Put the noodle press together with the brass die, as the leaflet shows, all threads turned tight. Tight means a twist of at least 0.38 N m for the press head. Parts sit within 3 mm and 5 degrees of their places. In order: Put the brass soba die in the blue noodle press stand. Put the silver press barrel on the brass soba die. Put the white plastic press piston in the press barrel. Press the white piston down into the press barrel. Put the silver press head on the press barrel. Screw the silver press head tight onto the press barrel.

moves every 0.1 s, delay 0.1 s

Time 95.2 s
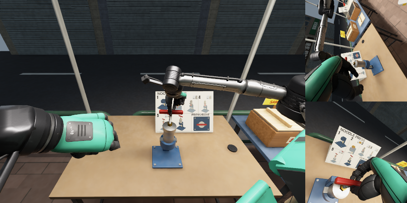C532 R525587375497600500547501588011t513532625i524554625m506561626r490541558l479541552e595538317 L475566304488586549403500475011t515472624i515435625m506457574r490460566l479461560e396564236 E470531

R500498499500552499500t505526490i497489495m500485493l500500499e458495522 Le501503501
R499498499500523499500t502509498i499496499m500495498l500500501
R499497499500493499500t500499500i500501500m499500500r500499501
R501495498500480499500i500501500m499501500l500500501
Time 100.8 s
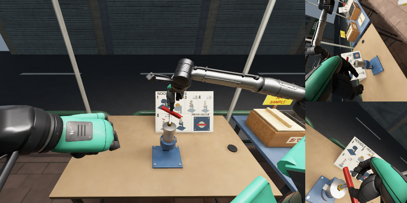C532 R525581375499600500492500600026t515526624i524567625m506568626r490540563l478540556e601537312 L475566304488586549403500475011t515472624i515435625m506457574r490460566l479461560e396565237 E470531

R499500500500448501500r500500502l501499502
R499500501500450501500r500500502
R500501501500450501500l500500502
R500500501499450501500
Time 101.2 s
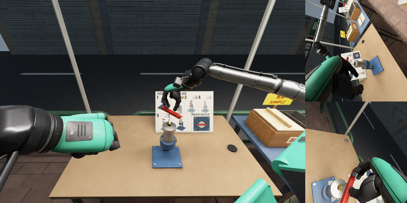C532 R525581375500600501426499567026t515526624i524567626m506568626r490540566l479539559e608538305 L475566304488586549403500475011t515472624i515435625m506457574r490460566l479461560e396565237 E470531

R500500500499450501500
R500500500499462501500e485497516 Le500501500
R499499500500481501500
hold
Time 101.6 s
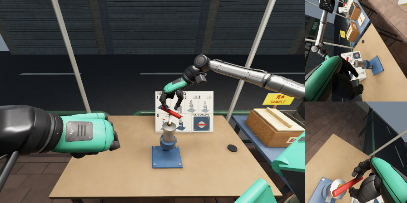C532 R525581375499600501401498512026t515526624i524567626m506568626r490540566l478539560e603538310 L475566304488586549403500475011t515472624i515435625m506457574r490460566l479461560e396565236 E470531

hold
R501500499
hold
hold
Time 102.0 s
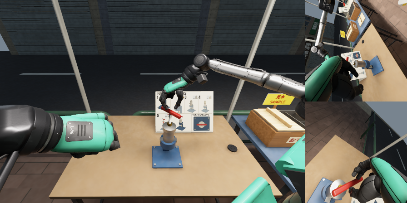C532 R525580375498600501401498510026t515526624i524567626m506568626r490540566l478539560e602537311 L475566304488586549403500475011t515472624i515435625m506457574r490460566l479461560e396565237 E470531

R501501500
hold
hold
R500499500500497500500
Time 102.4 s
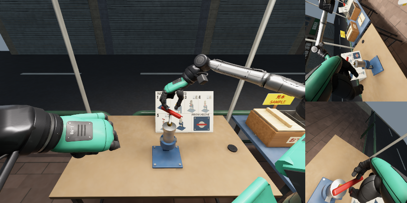C532 R525581375498600501401498511026t515526624i524567626m506568626r490540566l478539560e602537311 L475566304488586549403500475011t515472624i515435625m506457574r490460566l479461560e396565237 E470531

R501499500500480499500
R501500500500461499500
R499500501500452500500
R499501501499452500500t500501501i500496500m501497500e460497527 Le500501500
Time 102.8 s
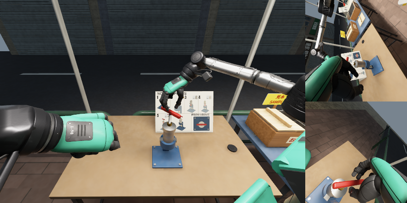C532 R525581375499600501404499474026t515526624i524567626m506568626r490540566l478539560e597537315 L475566304488586549403500475011t515472624i515435625m506457574r490460566l479461560e396565237 E470531

R498507500499462499500t500504501i500494500m501494500
R498513500500474499500i500494500
R500514499500487500500t500506500i500493500m500494500
R501509500t500506500i500493500m500494500
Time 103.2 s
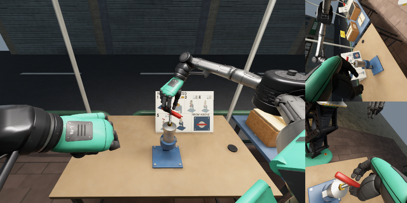C532 R525585375499600501427499431017t515530625i524561626m507562626r490540566l478539560e584537324 L475566304488586549403500475011t515472624i515435625m506457574r490460566l479461560e397565237 E470531

R501504500500506500500t500506500i500497500m500494500
R501502500500515499500t501506498i499495498m499497498
R501502500500532499500t502518493i498490496m499492495r500500497l501501498
R501502500500548500500t505529488i497485494m499486493
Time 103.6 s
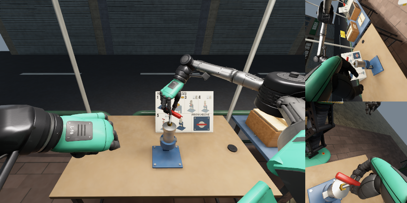C532 R525586375499600500418500442012t513532625i524558626m507560626r490540566l478539560e585538323 L475566304488586549403500475011t515472624i515435625m506457574r490460566l479461560e397565237 E470531

R501502500501556501500t507532486i497486494m499483492r500500497l501500497
R501502500501557501500r500500497l501500498
R500501500500554501500t508530487r500500497l500500498
R500501500500551501500r500500497l500500498
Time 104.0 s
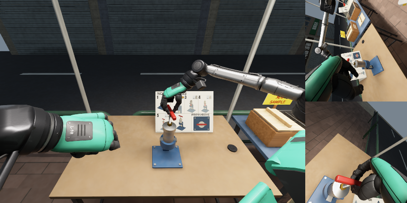C532 R525586376500600501401500517010t512534624i523556625m508561625r490540562l479540556e601539312 L475566304488586549403500475011t515472624i515435625m506457574r490460566l479461560e396565237 E470531

R500501501500549501500t509530487r500500497l500500498
R500501500501547501500
R500501500501547500500m497483491r500501497l500501498
R501501500500549500500
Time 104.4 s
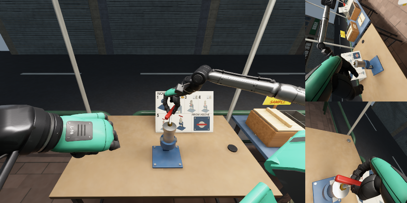C532 R525586375499600501435499576010t512534624i523557625m508561625r490540559l479540554e608539305 L475566304488586549403500475011t515472624i515435625m506457574r490460566l479461560e397565237 E470531

R501501500500552500500e487496515 Le500500500
R500500501501554500500t509530487m500483492r500501499l500501498
R500500501501556500500
R500500501500558500500
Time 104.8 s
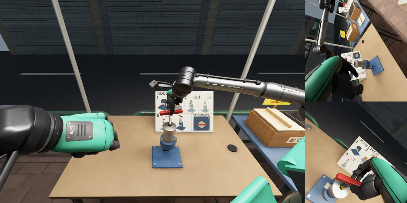C532 R525587375498600500505500600010t513533624i523557625m505560625r490541557l478541552e603538310 L475566304488586549403500475011t515472624i515435625m506457574r490460566l479461560e396565237 E470531

R500499500500558499500i498485494r499501499
R500499500500558499500e453496529 Le500500500
R500499500501554499500t506525490i498488495m499487494r500501499
R500498499501527499500t502510497i499496498m500495498r501500500
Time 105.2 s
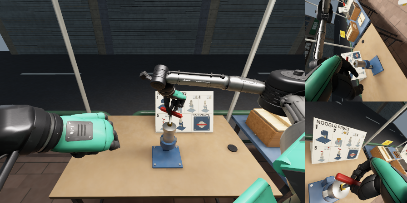C532 R525587375498600500577501563010t514533624i523557625m506560625r490542556l478541551e586537322 L475566304488586549403500475011t515472624i515435625m506457574r490460566l479461560e397565237 E470531

R500498499500495499500t500499500i499500500m500501500
R501496499500480500500i500501500r500499501
R501493498500478500500t500498500i500501500m500502500
R500487499500479500500t500498500i500501500m500503500
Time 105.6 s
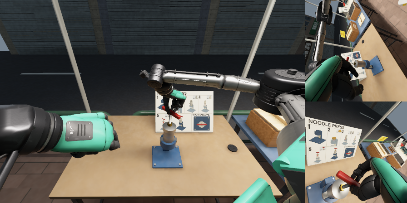C532 R525586375499600501575501567015t514531625i523560626m506561625r491542557l478541551e584537324 L475566304488586549403500475011t515472624i515435625m506457574r490460566l479461560e396565237 E470531

R499483500500479500500t500496500i499505500m500505500r500500501l500500501
R499487500500467500500t500494500i500507499m500506500r500498503l500499504
R500496499499453500500t501496500m500504500r500499506l500499503
R501500499499445500500l501498505
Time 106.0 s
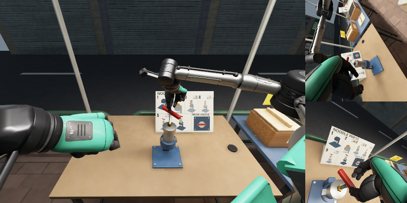C532 R525581375499600500540500592025t514526625i523566625m506567625r490540559l478541553e593536319 L475566304488586549403501475011t515472624i515435625m506457574r490460566l479461560e397565236 E470531

R501501499500444500500t501500500r500499503l500500503
R501500499501445501500r500500502l500500503
R500501499500447501500r500500502l500500502
R499501500500449501500
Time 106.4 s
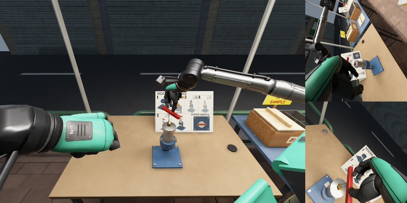C532 R525581375500600500461499592027t515525624i523568625m506568625r490540564l478540557e605538307 L475566304488586549403500475011t515472624i515435625m506457574r490460566l479461560e396565237 E470531

R499500501500450501500r500500502
R500500501499450501500l501500501
R501500500499450501500e487496515 Le500500500
R501500500499448501500
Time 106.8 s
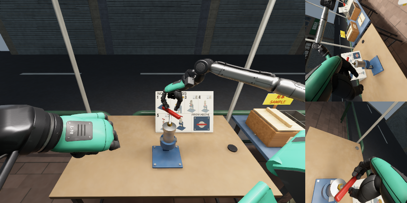C532 R525581375500600501409500542027t515525624i523568625m506568625r490540566l479540559e607538306 L475566304488586549403500475011t515472624i515435625m506457574r490460566l479461560e396565237 E470531

R500498501500446500500l500499501
R499500500499444500500
R499499500499443500500
R499502500499447500500t500504500i501497500m500496500
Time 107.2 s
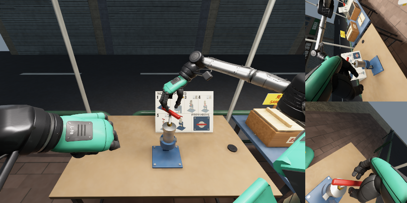C532 R525581375499600502406499465027t515525624i523568625m506568625r490540566l479539560e595537317 L475566304488586549403500475011t515472624i515435625m506457574r490460566l479461560e396565237 E470531

R499510499499461499500t500506500i500496500m500495500
R499515498499476499500i500496500m500495500e477501512
R500514498499489499500t500505500i500496500m500494500
R501508500499501499500t500505500i500496500m500495500
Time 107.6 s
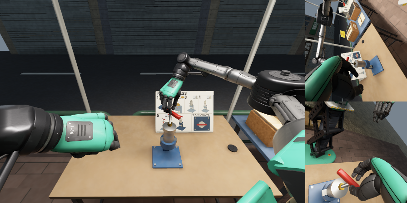C532 R525586375498600501435500424017t515531625i523564625m506563626r490540566l479539560e581538325 L475566304488586549403500475011t515472624i515435625m506457574r490460566l479461560e397565237 E470531

R501505500499514499500t500499500i500496501m500494500
R500502500500528500500t500502499i500499500m500498499
R501501499501542500500t501514495i499495498m500493496r500501498l500501498
R501501499500552500500t503527490i498490496m499488494r500500497l501500497
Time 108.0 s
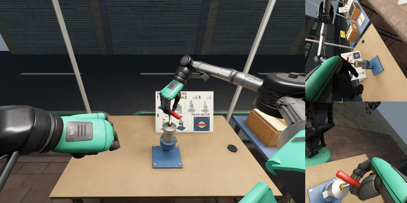C532 R525587375499600501417500445014t514531624i524561626m506560626r490540566l479539560e585539323 L475566304488586549403500475011t515472624i515435625m506457574r490460566l479461560e397565237 E470531

R501501499500557501500t505531487i498488495m499483492l501500497
R500500500501557501500m498482491r500500497l501500497
R500500500501553501500t507529488m498481491r500500497
R499500500500550501500l500500498
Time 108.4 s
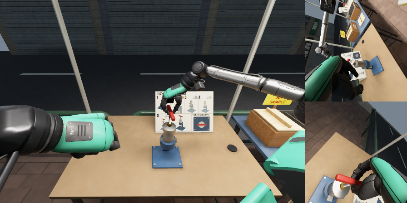C532 R525587375500600501402500521010t513534624i523558624m507561626r491540562l479539556e602539311 L475566304488586549403500475011t515472624i515435625m506457574r490460566l479461560e396565237 E470531

R500500500500548501500r499500497l500500498
R500500500501547501500
R500500499501547501500r500501497l500501498
R500500500500549500500
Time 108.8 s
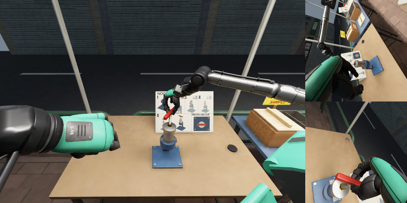C532 R525587375499600500438499579010t513535624i523558624m507561626r490540559l479539554e608539305 L475566304488586549403500475011t515472624i515435625m506457574r490460566l479461560e397565237 E470531

R500500500500552500500e485497517 Le499500500
R499499500501555500500t507528487m498481490r499501499l500501498
R500499501501557500500
R500499501500558500500
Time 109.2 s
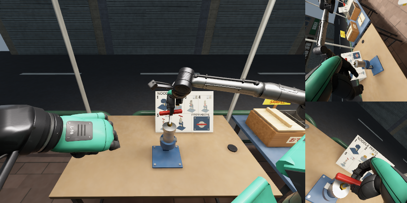C532 R525587375498600500509500600010t514535624i523559624m507561626r490541557l478541552e602538311 L475566304488586549403500475011t515472624i515435625m506457574r490460566l479461560e396565237 E470531

R500498500500558499500t507528488r500501499l500501499e455496531
R500498500500557499500
R500497500501550499500t505521492i499492497m499487494
R500497500500520499500t501506498i500498499m500496498l500499500
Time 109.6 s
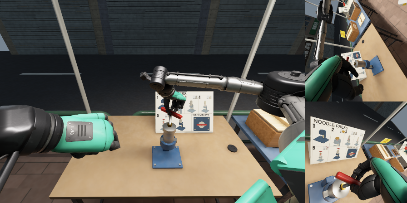C532 R525588375498600500579502561010t515534624i523559624m506560626r490542556l478542551e586537323 L475567304488586549403500475011t515472624i515435625m506457574r490460566l479461560e396565236 E470531

R500497499500491499500t499500500i500501500m500501500r500499501e505496498 Le500500501
R501495499500479499500t499499500i500501500m500502500
R501491499500479500500t499499500i500501500m500503500
R500485499500480500500t500499499i500501500m500503500
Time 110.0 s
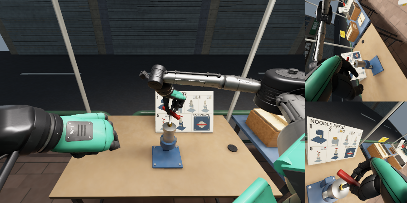C532 R525587375499600500573500568015t514532624i524562625m506562626r490541557l478541551e584536324 L475566304488586549403500475011t515472624i515435625m506457574r490460566l479461560e396565237 E470531

R499483500500477500500t500494499i500506500m500506500r500500502l501500501
R499490500500464500500t500494500r500500504l501499505
R500497499500451500500i500504501m500503500r500499503l501499504
R501500498500445500500r500499506
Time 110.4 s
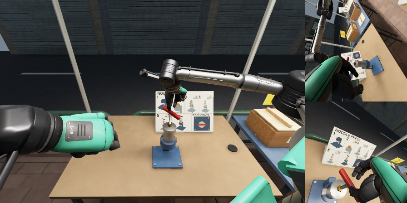C532 R525581375499600500536500593026t514527624i524567625m506568626r490541560l478540554e593536318 L475566304488586549403501475011t515472624i515435625m506457574r490460566l479461560e397565236 E470531

R501500499500444500500t501500500l501498503
R501501499499446500500r500501503
R500501500500450501500r500500502
R499500501500467502500i500501500l500500501
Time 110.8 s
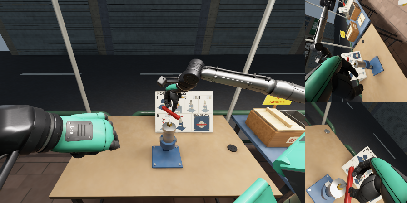C532 R525581375500600500458500591027t515526624i524567626m506568626r490540565l479538557e605538307 L475566304488586549403500475011t515472624i515435625m506457574r490460566l479461560e396565237 E470531

Rr500500501
R500500500500498501500l500501501
hold
R500500499500498500500l500501501
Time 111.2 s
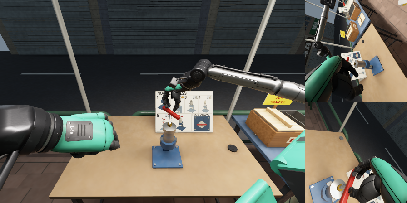C532 R525581375499600501441498581027t515526624i524568626m506568626r490540566l479538558e608538304 L475566304488586549403500475011t515472624i515435625m506457574r490460566l479461560e396565236 E470531

R500500499499484500500
R500500500499467500500l500500501
R500500500500458500500
R500501500500456500500
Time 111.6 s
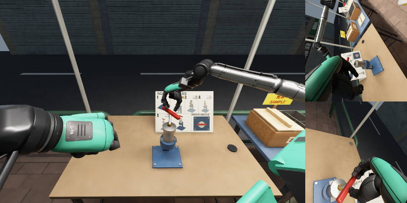C532 R525581375499600501419499558027t515526624i524568626m506568626r490540566l479539559e608538305 L475566304488586549403500475011t515472624i515435625m506457574r490460566l479461560e396565237 E470531

R500500500500456500500e484496517 Le500500500
R500499500500456500500
R500498501500456500500
R500501500499457500500t500499501i500501500m500501500
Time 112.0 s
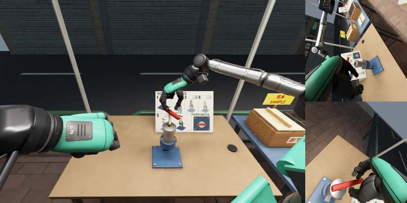C532 R525581375499600501400499498027t515526624i524568626m506568626r490540566l479539559e601537311 L475566304488586549403500475011t515472624i515435625m506457574r490460566l479461560e396565237 E470531

R500509499500465500500
R500517499500475500500
R501516499500487499500
R501510499500498499500
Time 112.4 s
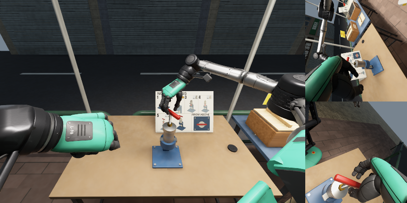C532 R525586375498600501411498454029t515525625i524569626m506569626r490540566l479539559e591538319 L475566304488586549403500475011t515472624i515435625m506457574r490460566l479461560e396565236 E470531

R501505499500520499500
R501503499500542500500
R501501499500553500500
R500499499501554501500
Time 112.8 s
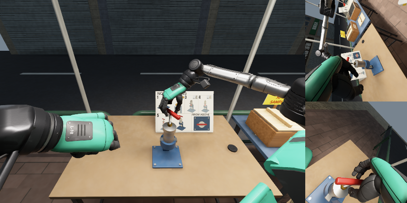C532 R526588375500600500400500490029t515525625i524569626m506569626r490540566l479539559e597539315 L475566304488586549403500475011t515472624i515435625m506457574r490460566l479461560e396565236 E470531

R499499500501552501500
R499499501501549501500t501500499m500498499
R500499501501547501500m500497499
R500499501501547501500
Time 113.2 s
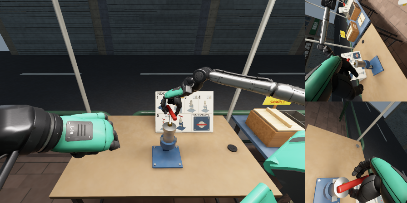C532 R525588375500600500420500560031t514524625i524569626m507571626r490540566l479539559e607539306 L475566304488586549403500475011t515472624i515435625m506457574r490460566l479461560e396565237 E470531

R500499500500548501500t502502500m499497499
R500498500500551500500m499496499
R500498501501555500500t503502500e480495522 Le500500500
R500498501501557500500t503502500
